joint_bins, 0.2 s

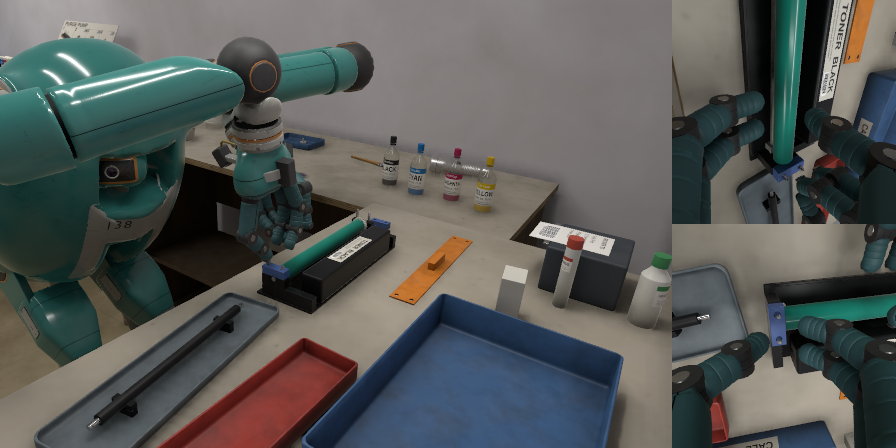R joints 115 58 -59 98 -81 93 158, 529 -81 86, 1 19 -98, 0 98 19, 21, tips 0 -19 145, 12 18 146, -12 18 146. L joints 128 47 -79 125 65 -94 -74, 495 12 75, 60 -1 -80, 80 -1 60, 29, tips 0 24 146, 12 -22 147, -12 -23 147. Torso joints 316. Camera 910 -567 379, -47 79 -39, 85 52 5

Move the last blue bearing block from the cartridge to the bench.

127 128 128 129 127 127 128 42 128 128 128 128 128 128 128 128 128 127 128 127 127 127 129 127 60 128 128 128 128 128 128 128 128 128 128
